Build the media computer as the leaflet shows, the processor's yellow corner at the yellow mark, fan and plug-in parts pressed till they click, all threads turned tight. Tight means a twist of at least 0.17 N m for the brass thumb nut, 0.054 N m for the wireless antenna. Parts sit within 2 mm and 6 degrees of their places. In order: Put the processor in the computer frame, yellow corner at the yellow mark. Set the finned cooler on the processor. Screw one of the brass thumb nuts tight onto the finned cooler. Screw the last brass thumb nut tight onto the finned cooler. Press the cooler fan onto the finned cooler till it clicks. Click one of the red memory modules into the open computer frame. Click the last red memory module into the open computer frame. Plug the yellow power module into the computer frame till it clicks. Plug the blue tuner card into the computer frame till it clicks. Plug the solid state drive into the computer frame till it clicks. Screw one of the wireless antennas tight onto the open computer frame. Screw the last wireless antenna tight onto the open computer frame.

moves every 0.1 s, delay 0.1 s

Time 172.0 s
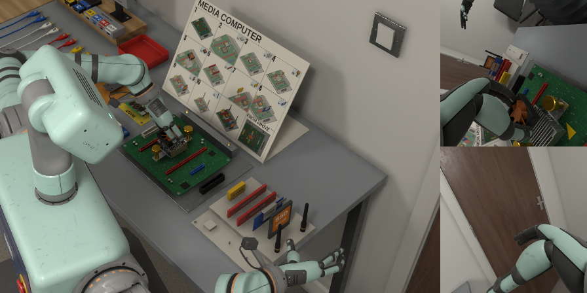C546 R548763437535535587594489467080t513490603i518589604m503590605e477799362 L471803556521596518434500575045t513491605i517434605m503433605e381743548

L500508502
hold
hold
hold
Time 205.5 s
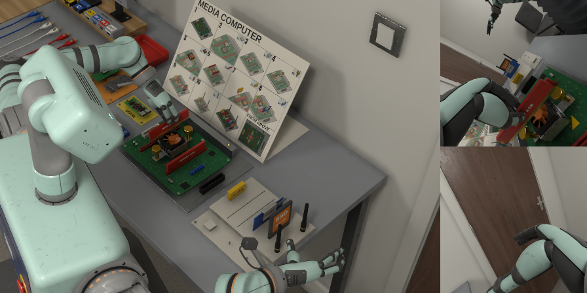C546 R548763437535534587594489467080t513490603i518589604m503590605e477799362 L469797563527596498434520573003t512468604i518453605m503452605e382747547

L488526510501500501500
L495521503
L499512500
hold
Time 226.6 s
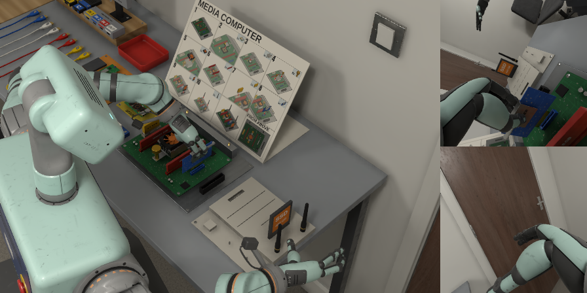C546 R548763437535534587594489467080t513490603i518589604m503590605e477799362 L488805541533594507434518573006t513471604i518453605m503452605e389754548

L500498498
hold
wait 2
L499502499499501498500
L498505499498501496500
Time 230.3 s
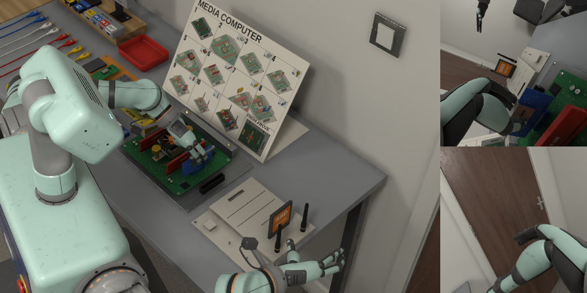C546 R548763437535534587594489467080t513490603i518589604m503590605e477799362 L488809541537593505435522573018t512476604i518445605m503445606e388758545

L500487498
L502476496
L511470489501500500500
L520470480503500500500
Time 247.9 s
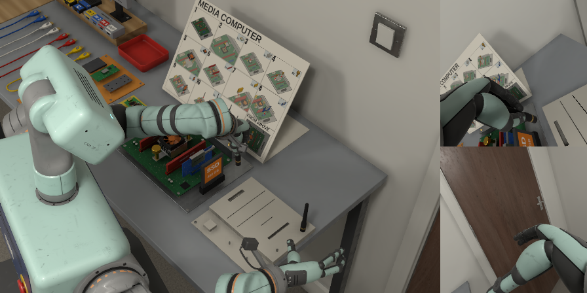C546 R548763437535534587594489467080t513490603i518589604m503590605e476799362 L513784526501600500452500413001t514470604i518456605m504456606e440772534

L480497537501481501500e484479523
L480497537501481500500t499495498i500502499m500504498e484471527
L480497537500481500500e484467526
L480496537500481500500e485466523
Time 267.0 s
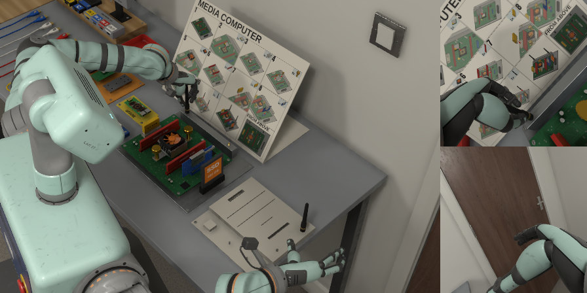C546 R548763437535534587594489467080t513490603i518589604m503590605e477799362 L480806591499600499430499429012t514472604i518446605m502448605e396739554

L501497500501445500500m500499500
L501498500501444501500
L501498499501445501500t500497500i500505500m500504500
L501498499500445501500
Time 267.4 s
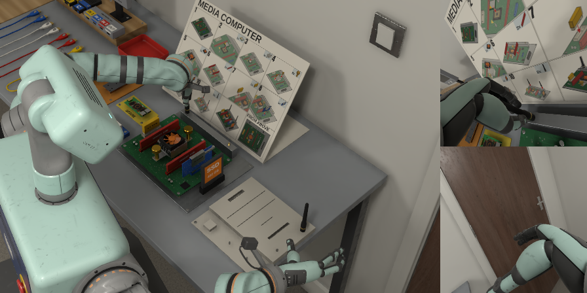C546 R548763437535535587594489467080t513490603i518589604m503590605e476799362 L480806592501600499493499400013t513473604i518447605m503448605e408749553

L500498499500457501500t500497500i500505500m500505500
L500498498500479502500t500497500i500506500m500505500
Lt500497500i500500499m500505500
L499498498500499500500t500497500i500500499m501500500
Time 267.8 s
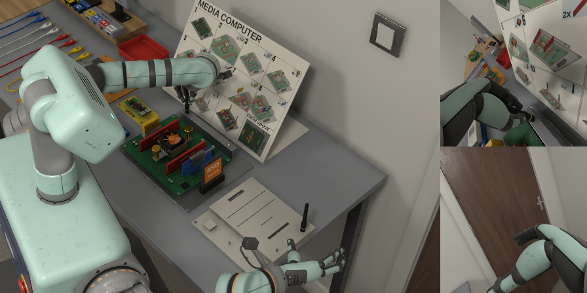C546 R549763437535535587594489467080t513490603i518589604m503590605e476799362 L481805592501600500558500419006t513470604i518451606m503452605e423754550

L499499498500499500500t500501500i500503499m501501499
Lt500497499i499508499m501502499
L499498498500511500500t500492497i499510497m500505498
L499499498500534500500t501489496i499511496m500505498
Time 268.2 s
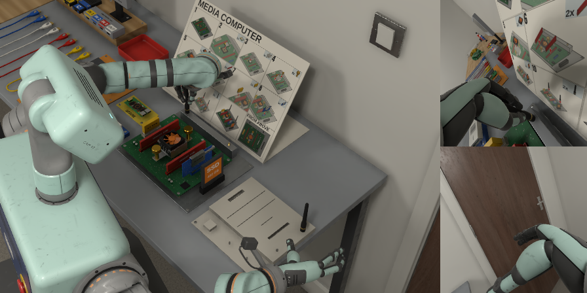C546 R548763437535534587594489467080t513490603i518589604m503590605e476799362 L481806592500600500560500420004t513469604i518452606m504453605e424754550

L499499497500550500500
L498498497500555500500
L498498497499557500500e458476505
L498499498499557500500t500491497
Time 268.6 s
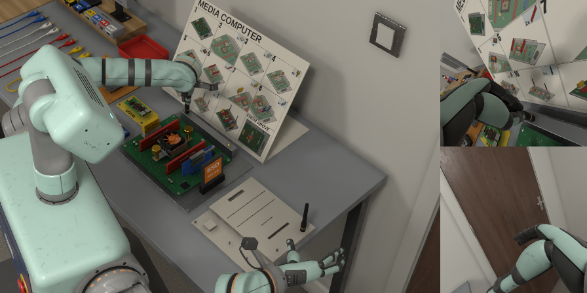C546 R548762437535534587594489467080t513490603i518589604m503590605e476799362 L481806592500600500501500400001t514468604i518454606m503454605e408750553

L498498498500554500500
L498498498500550500500
L497499498500548500500
L497499499500545499500
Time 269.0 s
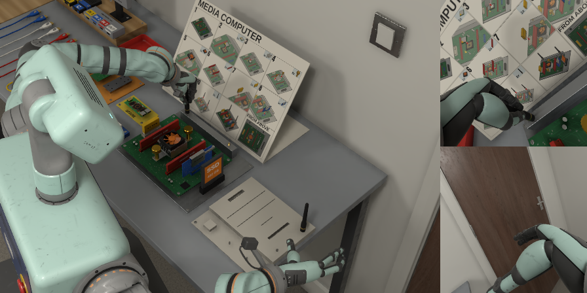C546 R548763437535534587594489467080t513490603i518589604m503590605e476799362 L480806592499600500428499431001t514467604i518454606m503454605e396740554

L498498500500543500500
L498498501500545500500
L499498501500551499500
L499498501500555499500
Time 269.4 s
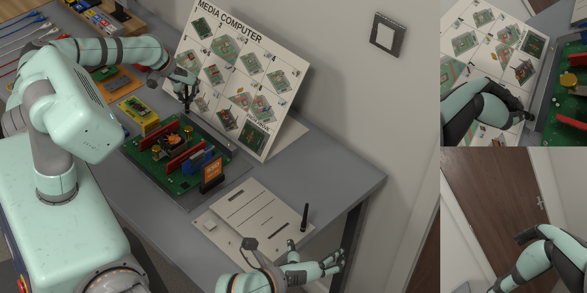C546 R548763437535534587594489467080t513490603i518589604m503590605e476799362 L480806592499600500400499491001t514467604i518454606m503454605e398742554

L499499501500556500500
L500498500500543500500t500496499i499505499m500503499
L500498499500520500500t500501500i500501500m500501500
L499498499500492500500i500499500m500499500
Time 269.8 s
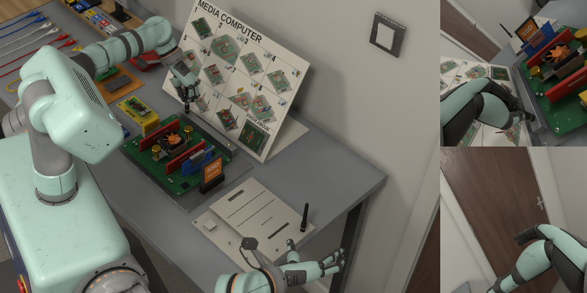C546 R548763437535535587594489467080t513490603i518589604m503590605e477799362 L480806592500600500418500558001t514467604i518454606m503454605e420748553

L498499499501465500500t499501500i500499499m500497500
L498498499501450500500t499502500i500498500m500496500
L499498499500446500500t500503500i500498500m500497500e453480501
L500498498500448499500t500502500i500497500m500496500
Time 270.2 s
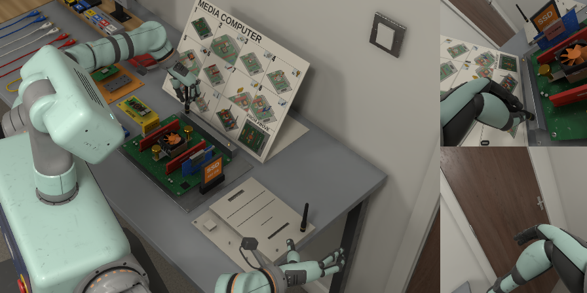C546 R548762437535534587594489467080t513490603i518589604m503590605e476799362 L479806592499600501403499526006t514469604i519451606m503451605e405747553

L501498498501453499500i499498499m500498500
L501499497500457499500
L501498496500457499500e497503499
L501497498500454499500i500498500m500499500e501517497
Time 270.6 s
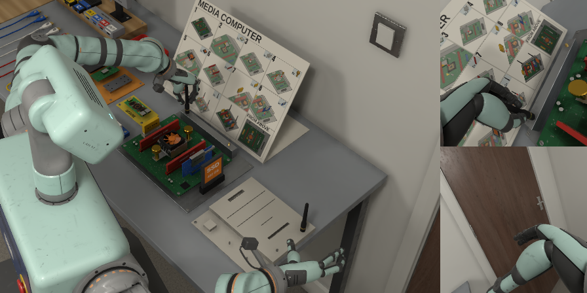C546 R548763437535534587594489467080t513490603i518589604m503590605e477799362 L480806592498600500407498462010t514471604i518448606m503448605e396736555

L500497500501450499500t499501500i500499500
L501497500502446499500
L501497500501445500500t499502500
L501498500501445501500i500501500m500501500
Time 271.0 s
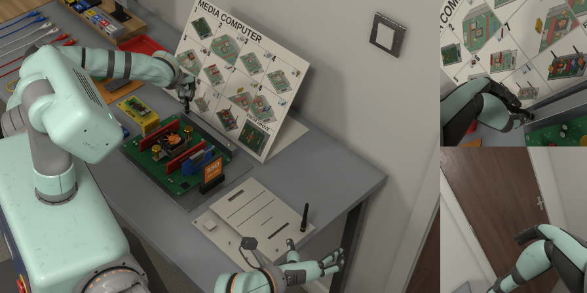C546 R548762437535534587594489467080t513490603i518589604m503590605e477799362 L480806592500600499465500406012t513472604i518447605m503447605e401744554

L501498499501445501500t499497501i500505500m500505500
L501498499500445501500
L500498498500459501500t500496500i500506500m500506500
L500498497500481501500t500494500i500506500m500506500
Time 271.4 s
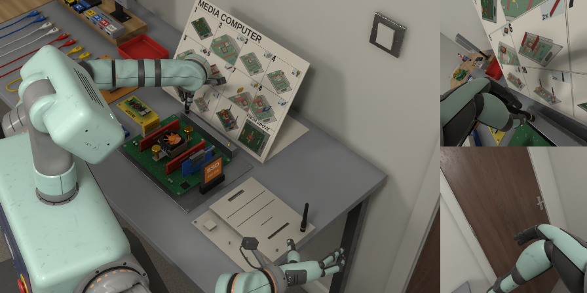C546 R548763437535535587594489467080t513490603i518589604m503590605e477799362 L481806592501600500545499411008t513471605i518451606m503451606e419753551

L499498498t500494500i500501500m500501500
Lt500498500i499503499m501502499
Lt501495498i499506498m501503498
Lt501490496i499510497m501505498
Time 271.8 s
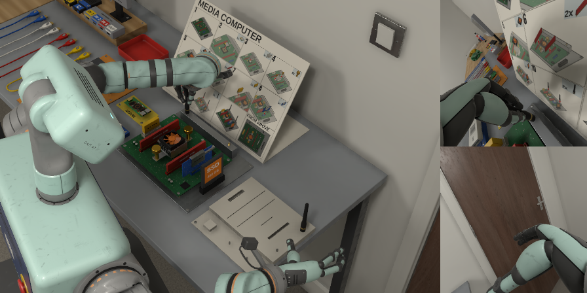C546 R548762437535534587594489467080t513490603i518589604m503590605e476799362 L481805592501600500560500420003t513468606i518452606m503453606e423754550

Lt501488495i499511496m500506497
L499498498500514500500t501488495
L499499498500535500500e469491506
L498499498500549500500
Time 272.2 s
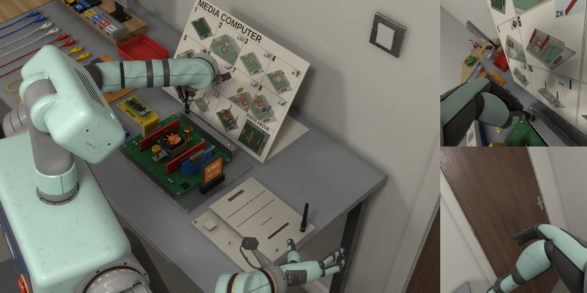C546 R549763437535535587594489467080t513490603i518589604m503590605e476799362 L481806592500600500546500411000t513467604i518454606m503454605e421754551

L497498498500555500500
L498498498500556500500
L498499498500556500500
L498498498500554500500
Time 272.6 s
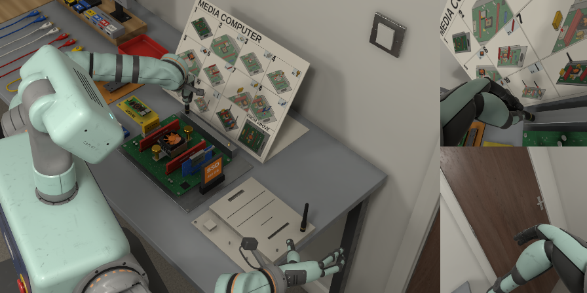C546 R548762437535534587594489467080t513490603i518589604m503590605e476799362 L480806592499600500467500406000t514467604i519454606m503455605e403747553

L498498498499550500500
L498499499499547500500
L498498500500544499500
L498498501500542499500
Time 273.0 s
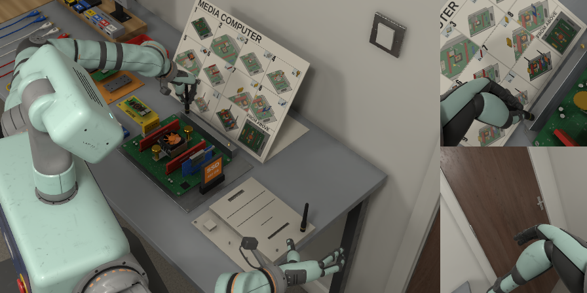C546 R548763437535534587594489467080t513490603i518589604m503590605e476799362 L480806592499600499412499453000t514466604i519454606m503454605e396738554

L499498501500546500500
L499498501500552500500
L499498501500555499500
L500498501500555499500t499491496
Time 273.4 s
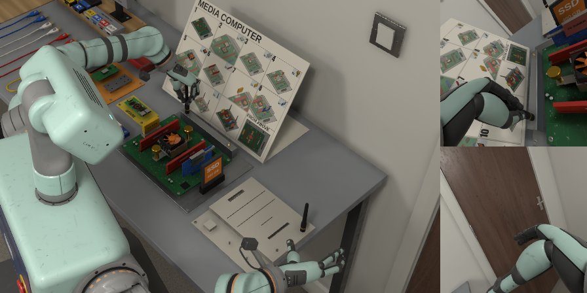C546 R548763437535534587594489467080t513490603i518589604m503590605e476799362 L479806592499600500403499524000t514466604i519453606m503455605e402745554

L500498499500541499500t500496498i499505498m500502499
Lt500501500i500501500m500499500
L500498499500489501500i500499500
L499498499500463501500t500501500i500498500m500498500
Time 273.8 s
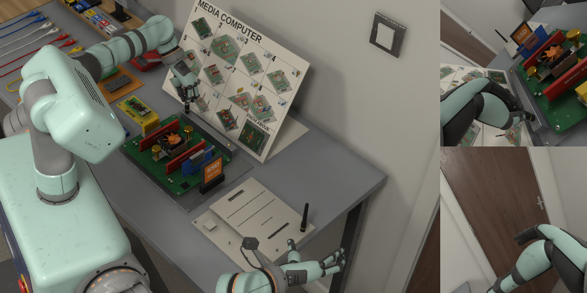C546 R549763437535535587594489467080t513490603i518589604m503590605e476799362 L480806593500600500422500562002t515468604i519453606m503454605e421748553

L498498498500449500500t500501500i500497500m500497500e442490501
L499498498501446500500t500503500i500497500m500496500
L500498498501449499500t499504500i499495499m500494500
L501498497500453498500t499504500
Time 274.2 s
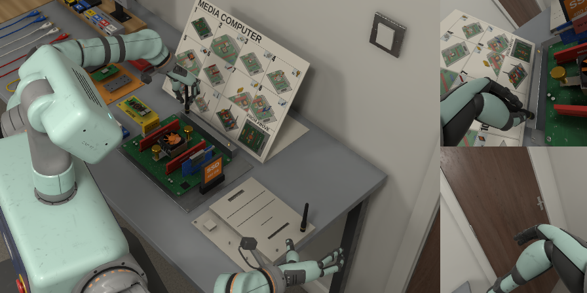C546 R548762437535534587594488467080t513490603i518589604m503590605e476799362 L479806592498600501400498494008t514470604i519448606m503450605e400744554

L501498496499457499500t499503500i498498499m501498500
L501498497500457499500i499500500e498503499
L501498499501454499500t499501500i500501500
L500497500501449499500
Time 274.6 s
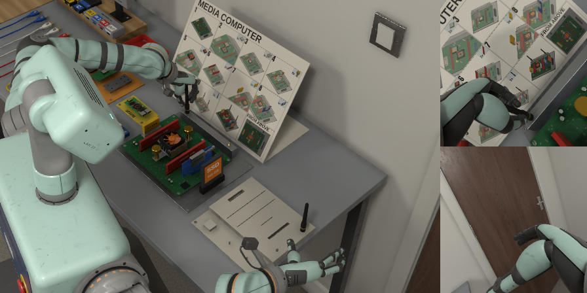C546 R549763437535535587594489467080t513490603i518589604m503590605e477799362 L480806591499600499420499440014t513473604i517446605m504447605e396737554

L501497500501446500500i500501500
L501498500501445500500i500501500
L501498500501445500500i500501500m500501500
L501498499500445501500t500496500i500505500m500505500
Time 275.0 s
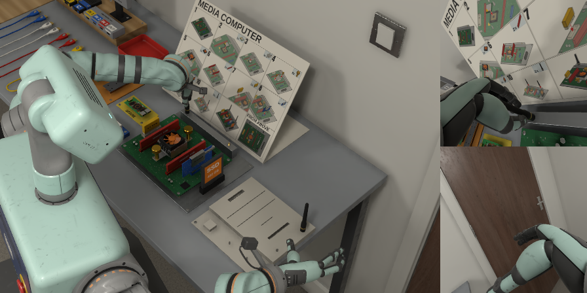C546 R548763437535535587594489467080t513490603i518589604m503590605e476799362 L480806592501600499497500400014t513474604i518447605m504447605e405746554

L501498499500446501500i500505500
L500498499500461502500i500505500m500505500
L499498498500483502500t500497500i500506500m500505500
L499498498500495501500t500497501i500501500m499500500
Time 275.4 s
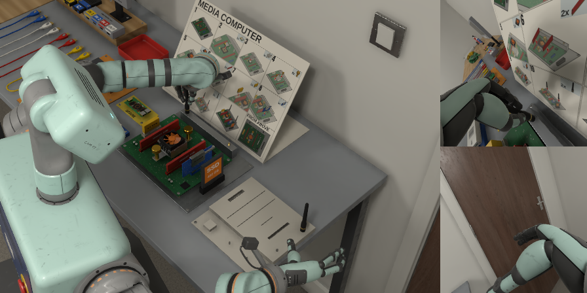C546 R549763437535535587594489467080t513490603i518589604m503590605e476799362 L481806592500600500559500419006t513470604i518452606m504452606e422754551

Lt500496500i500500499m500499499
L499499498500499500500t500498499i500505498m500503499
Lt500495497i499509497m500505498
L499498498500516500500
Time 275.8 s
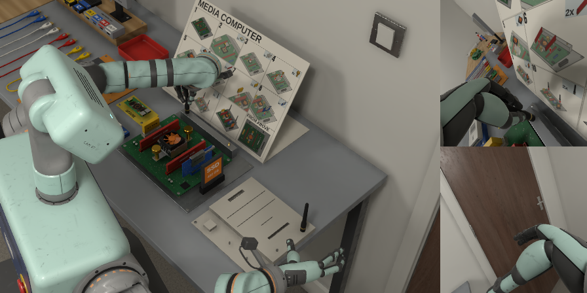C546 R548762437535534587594489467080t513490603i518589604m503590605e476799362 L481806592500600500560500420004t513469605i518451606m503452605e424754550

L499498498500539500500t500493498m500503499
L498498497500552500500t500492497i499509497
L498498497500556500500t501491497e455479506
L498498497500556500500t500490497i499510497m501503499
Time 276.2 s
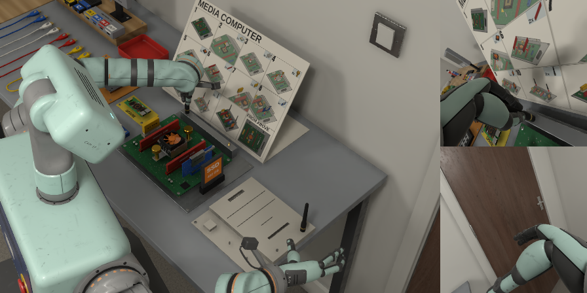C546 R548763437535534587594489467080t513490603i518589604m503590605e476799362 L481806592500600500517500402002t513468604i518453606m503455605e412751552

L498498498500556500500i499511496
L498498498499554500500t500491497
L498499498499550500500m500504498
L498499498500547500500
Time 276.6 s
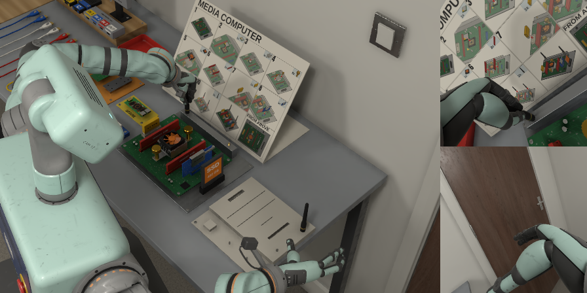C546 R548763437535534587594489467080t513490603i518589604m503590605e476799362 L480806592499600499432499427001t514467604i517453606m504454606e397741554

L498499499500544500500
L498498500500543500500
L498498501500547499500
L498499501500552499500
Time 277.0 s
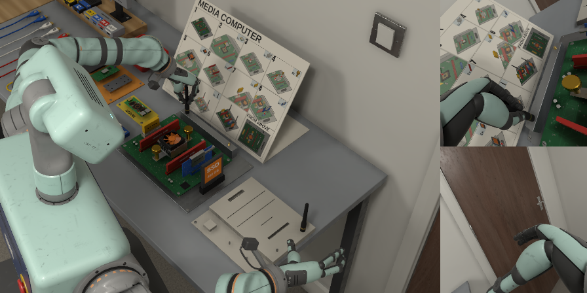C546 R548763437535534587594489467080t513490603i518589604m503590605e476799362 L480806592498600500401499486001t514467604i517453606m503454605e397739554

L499499501500555499500
L499499501500555500500t499492497i500509497
L500498500500539500500t499496499i500504499m500501500
L500498499500515500500t500501500i499500500m500499500
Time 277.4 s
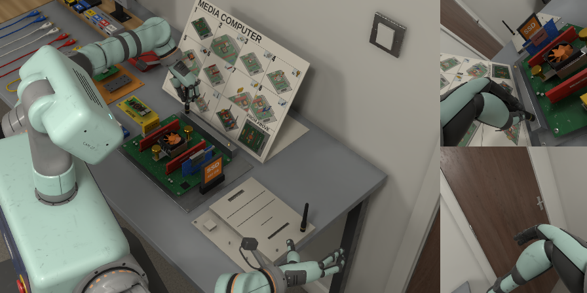C546 R548763437535535587594489467080t513490603i518589604m503590605e476799362 L480806593500600500420500560001t514468604i518453606m503455605e416748553

L499498499500486500500t500501500i499499500
L498498499500461500500t500501500i499498500m500498500
L498498498501448500500t500502500i500498499m500497500
L499498498501445500500t500504500i500497499m500496500e453477501
